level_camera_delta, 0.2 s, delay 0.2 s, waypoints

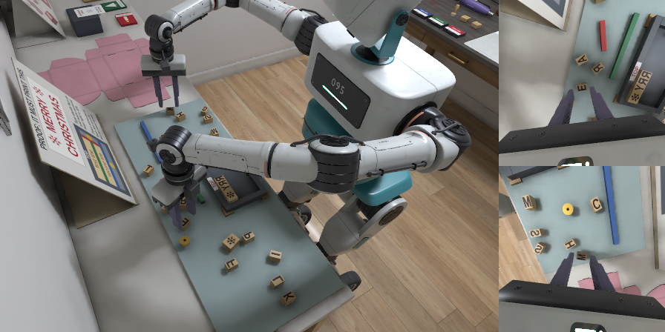R -217 761 925, 0 100 0, -99 0 -12, 40. L -112 762 483, 0 100 0, 58 0 82, 40. Base. Camera 1626, 5 75 65, 100 -7 0

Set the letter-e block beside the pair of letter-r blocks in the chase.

R500500499 L501518500500501500500 B500500500
